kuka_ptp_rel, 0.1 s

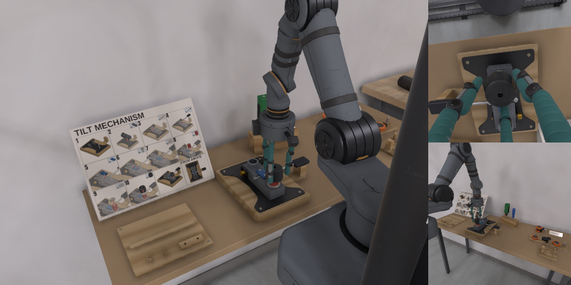R joints 16 -9 28 133 -5 23 -48, 485 -74 119, 0 0 -100, -58 82 0, 63. Torso joints 827. Base. Camera -222 477 772, 77 -38 -52, -47 -88 -5

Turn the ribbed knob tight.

PTP_REL {A1 2.20, A2 -3.01, A3 0.20, A4 -0.48, A5 0.77, A6 0.40, A7 -12.88}
